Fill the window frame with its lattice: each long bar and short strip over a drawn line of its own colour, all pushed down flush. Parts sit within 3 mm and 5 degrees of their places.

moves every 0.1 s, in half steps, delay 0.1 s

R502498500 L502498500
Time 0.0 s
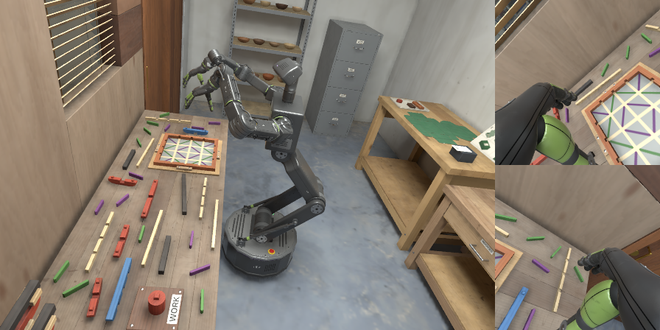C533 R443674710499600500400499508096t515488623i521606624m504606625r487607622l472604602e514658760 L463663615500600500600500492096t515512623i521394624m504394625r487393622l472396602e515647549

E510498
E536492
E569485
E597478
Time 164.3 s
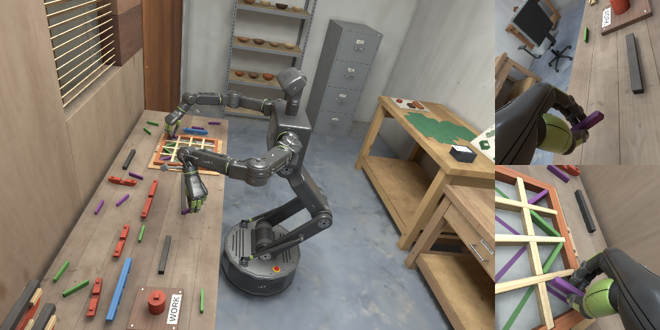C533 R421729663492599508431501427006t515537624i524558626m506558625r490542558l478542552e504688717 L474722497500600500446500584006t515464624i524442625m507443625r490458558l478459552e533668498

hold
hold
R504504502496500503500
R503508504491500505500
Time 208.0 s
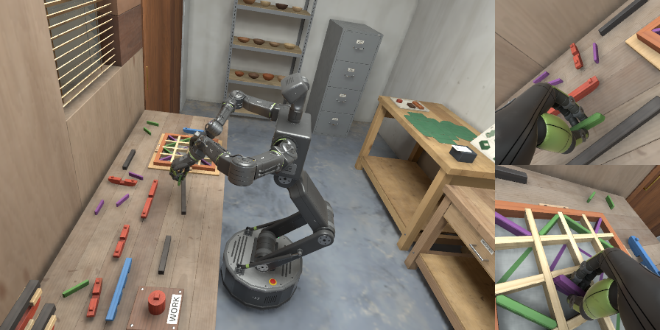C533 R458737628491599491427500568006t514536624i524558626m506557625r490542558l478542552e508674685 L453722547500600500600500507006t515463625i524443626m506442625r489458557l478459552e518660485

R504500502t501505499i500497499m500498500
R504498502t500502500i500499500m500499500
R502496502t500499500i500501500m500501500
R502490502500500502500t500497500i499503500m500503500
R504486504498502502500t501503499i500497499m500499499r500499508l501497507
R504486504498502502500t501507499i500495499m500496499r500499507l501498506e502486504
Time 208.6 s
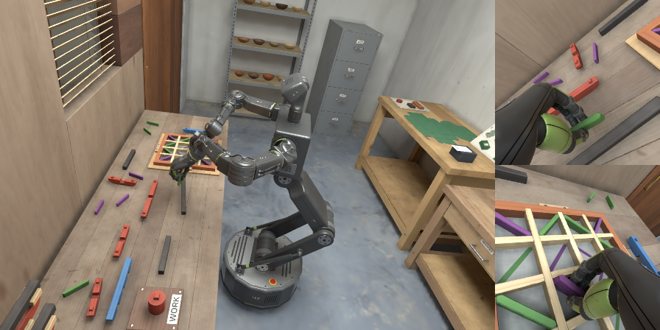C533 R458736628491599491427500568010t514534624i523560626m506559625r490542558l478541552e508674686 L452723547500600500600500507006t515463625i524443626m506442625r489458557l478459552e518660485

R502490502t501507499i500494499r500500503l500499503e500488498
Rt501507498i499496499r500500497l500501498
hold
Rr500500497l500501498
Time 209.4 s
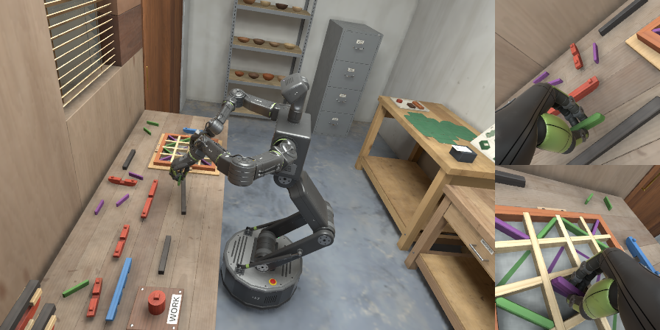C533 R458735628492599491427500569006t515536624i524557626m506558625r490541559l478541554e508672685 L453722547500600500600500507006t515463625i524443626m506442625r489458557l478459552e518660485

R500490496511502489500r500501499
R500490498511502489500t501508498
R502492500510502492500m500496499
R504494504508502492500i499496499
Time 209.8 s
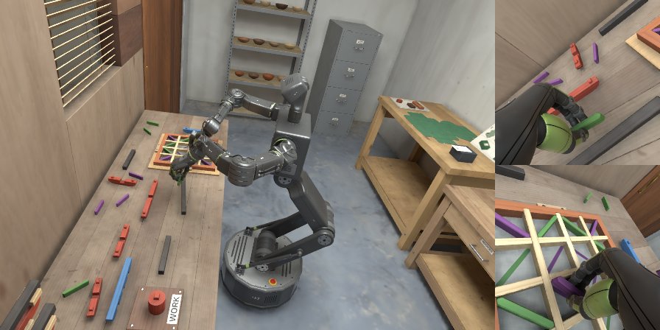C533 R458733627499600499429500570006t515536624i524557626m506558626r490542558l478541553e506670680 L452723547500600500600500507006t515463625i524443626m506442625r489458557l478459552e518660485

R506496506
R506498508
R506502506
R502508502502500500500
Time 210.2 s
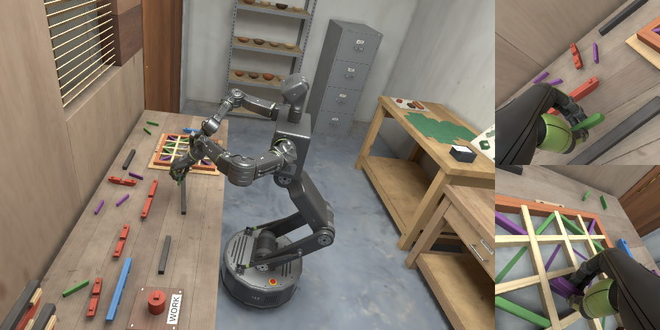C533 R459733628501600501429500570006t515537624i524557626m506558626r490542558l478541553e506670680 L452723547500600500600500507006t515463625i524443626m506442625r489458557l478459552e518660485

R500512498504500496500
R500516498508500494500
R500518498510500492500
R500518496510500492500
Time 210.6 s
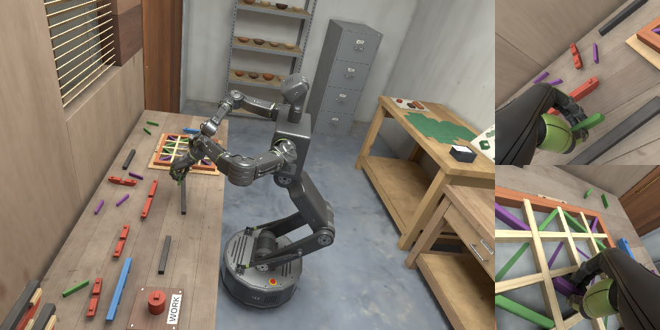C533 R458737628507600507429500570006t515537624i524557626m506558626r490542558l478541553e505672676 L452722547500600500600500507006t515463625i524443626m506442625r489458557l478459552e518660485

R500510498506500494500
hold
hold
Rt500505498i500497499m500497498r500500499l500500499
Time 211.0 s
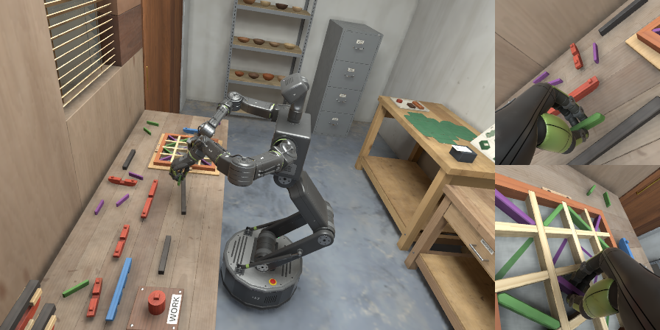C533 R458738628509599509429500570006t515537624i523558626m506558626r490542558l478541553e504673673 L452722547500600500600500507006t515463625i524443626m506442625r489458557l478459552e518660485

Rt500502499i500499499m500499499l500500499
Rt500499500i500501500m500501500r500500501l500500501
Rt500497500i499503500m500503500r500500501l500500501
Rt500495500i500505500m500506500
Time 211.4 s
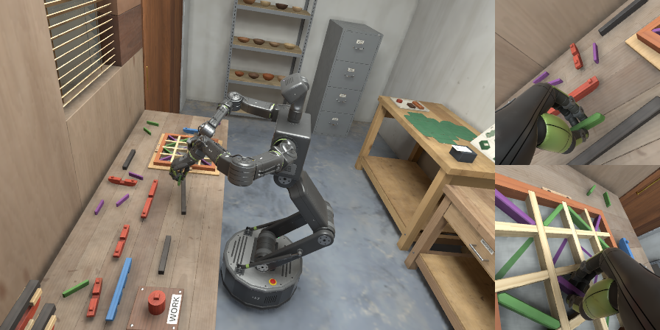C533 R458738627509599509429500570009t515535624i524559626m507559626r490542558l478541553e504673673 L453722547500600500600500507006t515463625i524443626m506442625r489458557l478459552e518660485

Ri500505500r500499503l501499502
Ri500503499m500505500r500499505l501498503
Ri500501500m500505501l500500502
Rr500499504l500500502
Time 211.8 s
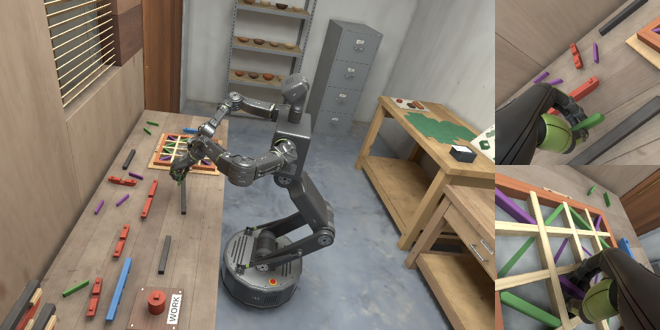C533 R458738627509599509429500570016t515531624i523562625m507561625r490541563l478540556e504673673 L453722547500600500600500507006t515463625i524443626m506442625r489458557l478459552e518660485

R500492506i501501500r500500502
R500484506r500500502l501500502
R500474504m499504501
R500464504l500500502 L504496508500502500500
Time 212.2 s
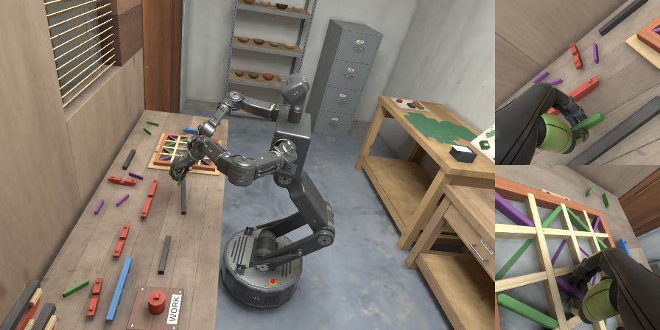C533 R458735628509599509429500570018t515531624i524563625m506566626r490541566l479540558e504671674 L452723547500600500600500507006t515463625i524443626m506442625r489458557l478459552e518660485

R492448508m500498500 L514498539498510500500
R479440517e504464504 L526498579496522500500
R448448537l501499501e504470504 L533500608496530500500
R421462554500502500500e502486500 L536500622496534500500
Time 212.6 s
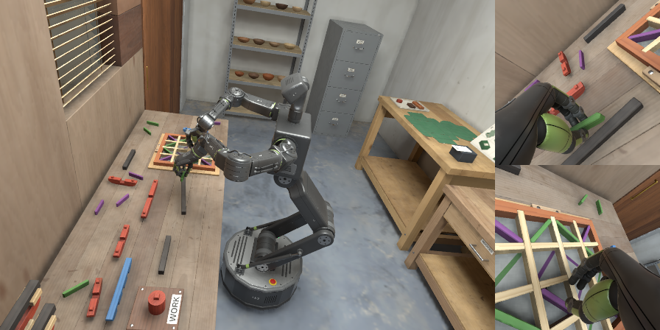C533 R452725631509599509429500570017t515531624i524563625m506563626r490541566l478539559e505665675 L457722561500600498600500493006t515463625i524443626m506442625r489458557l478459552e511657492

R415480558m500499500e500500496 L538502626496536500500
R426488550e500504494 L538500626496536500500
R457496530 L538498624496536502500
R489498511 L540498624496536502500
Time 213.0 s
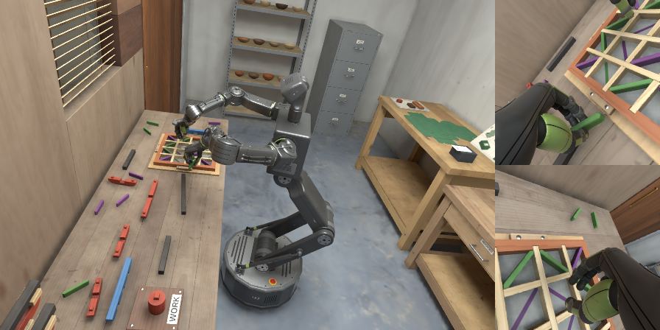C533 R437722641509599508429501571017t515531624i524563625m506563626r490541566l479539560e505665674 L464723588498600494594500467006t515463625i524443626m506442625r489458557l478459552e498653510

L540500624498536502500e459490598
L540500624498536502500e465492600
L538504618498536504500e473498599
L533510606498532504500
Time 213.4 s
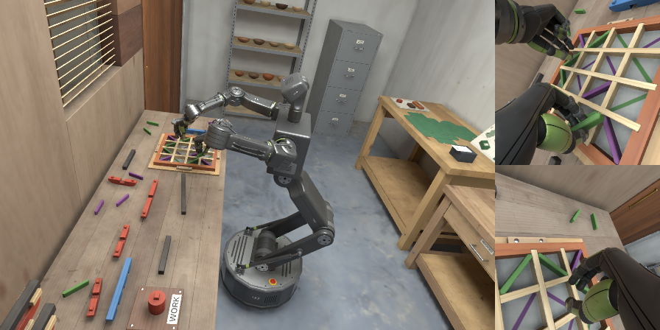C533 R437722642509599509429500571017t515531624i524563625m506562626r490541566l479539560e505665674 L472724618494600492580500440006t515463625i524443626m506442625r489458557l478459552e491651532

L526524581498524502500t501492497
L519532555500516500500
L509522526
L504508506502502502500
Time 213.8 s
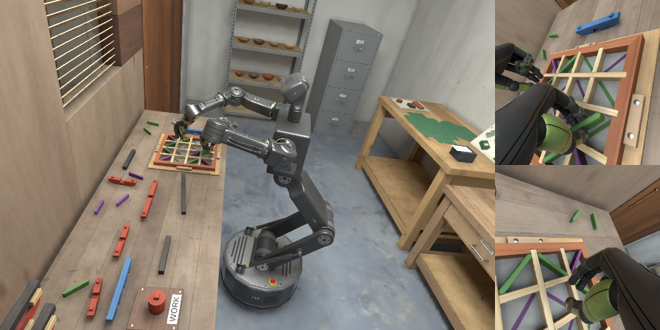C533 R437722642509599509429500571017t515531624i524563625m506562626r490541566l479539560e505665674 L475730628493599492574500433006t515463624i524443626m506442625r489458557l478459552e488655544

hold
L502498498
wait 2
L500498498
hold
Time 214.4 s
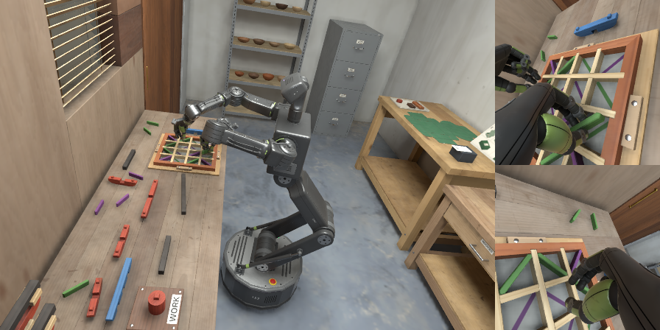C533 R437722642509599509429500571017t515531624i524563625m506562626r490541566l479539560e505665674 L475730628492599493574501433006t515463624i524443626m506442625r489458557l478459552e488656543

hold
hold
L502506498500498502500
L502512496502496504500
L504514498502496504500
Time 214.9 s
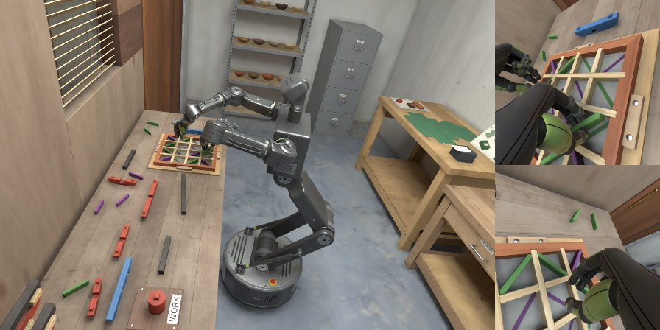C533 R437722642509599509429500571017t515531624i524563625m506562626r490541566l479539560e505665674 L475731627491599493575502434006t515463624i524443626m506442625r489458557l478459552e488657543

L504512500
L506508504
L508506506
L506506504
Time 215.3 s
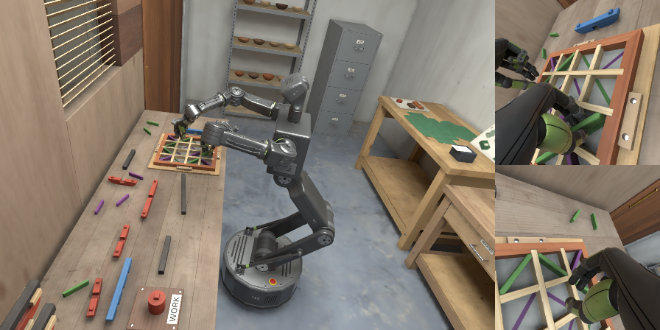C533 R437722642509599509429500571017t515531624i524563625m506562626r490541566l479539560e505665674 L475733628490599493575503434006t515463624i524443626m506442625r489458557l478459552e487659544

L504508500e498504502
L502512498504500496500e498508492
L500514496508500492500e497516482
L498516494510500492500e497524474
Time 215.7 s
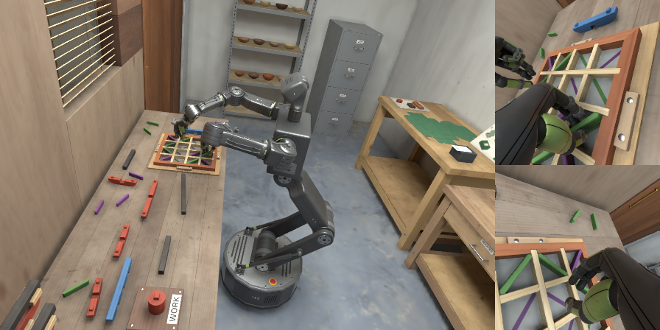C533 R437722642509599509429500571017t515531624i524563625m506562626r490541566l479539560e505665674 L476736628492600495576503435006t515463624i524443626m506442625r489458557l478459552e487660543

L498516496510500492500e497524476
L500510498508500494500e499512486
Le500506492
hold
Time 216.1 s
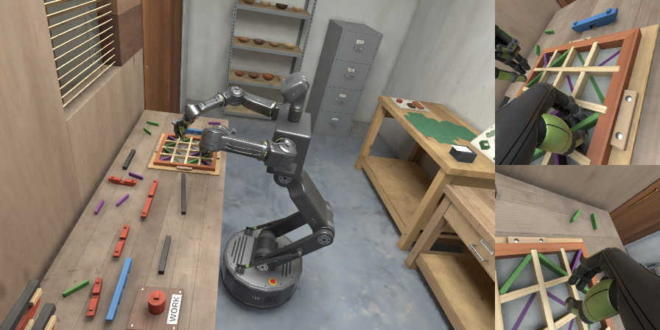C533 R437722642509599509429500571017t515531624i524563625m506562626r490541566l479539560e505665674 L475739628497600502575503434006t515463624i524443626m506442625r489458557l478459552e486663540

hold
Lt501494499i499504499m500502499
Lt500498500i500501500m500501500
Lt500501500i500499500m500499500
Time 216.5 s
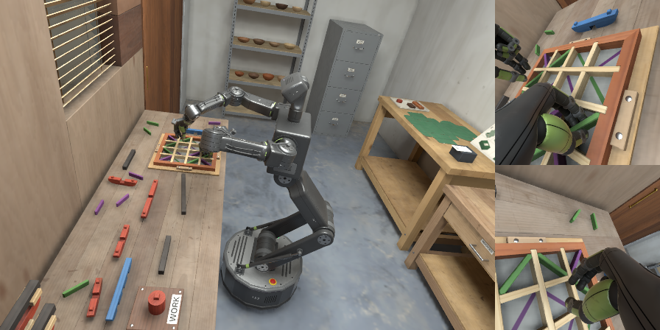C533 R437722642509599509429500571017t515531624i524563625m506562626r490541566l479539560e505665674 L475739628497600502575503434007t515464625i524442626m506442625r489458557l478459552e486664540

Lt500503500i500497500m500496500
Lt500504500i500496500m500495500
hold
hold
Lm500495501
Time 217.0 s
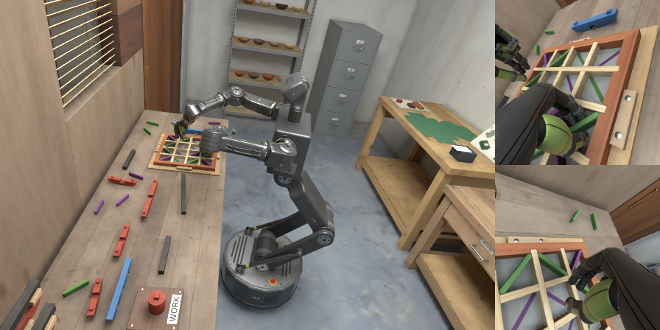C533 R437722641509599509429500571017t515531624i524563625m506562626r490541566l479539560e505665674 L476739627497600502575503434014t515468625i524438626m506440624r489458557l478459552e486664540

Lm500495501
Lm500494502
hold
L498492500m500493502
L498486500
L496474500m499493502
L500466498
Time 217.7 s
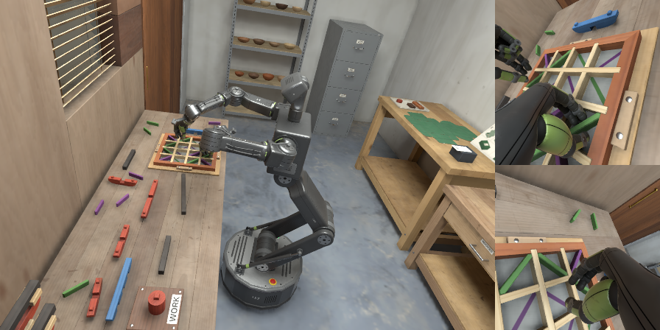C533 R437722642509599509429500571017t515531624i524563625m506562626r490541566l479539560e505665674 L475735628497600502576503435018t515468625i524438626m506433626r489458557l478459552e487662539

L510448496i500499500m500502500r500500502l500500502
L520436491498500500500m501504499r500501504l501501504e513452489
L541442482496500498500m501504499l500501503e515450489
L557460473496500496500r501503504l501502503e513464483
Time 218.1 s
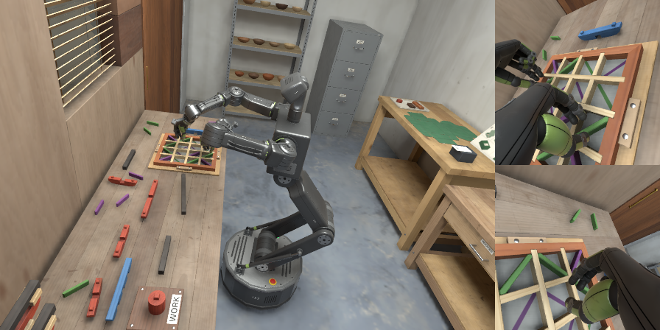C533 R437722642509599509429500571017t515531624i524563625m506562626r490541566l479539560e505665674 L480725625498600500576502435017t515468625i524437626m506436625r490459561l478460555e489653537

L541478480r501502504l501501503
Ll501501503
Lr500500502
Ll500500502
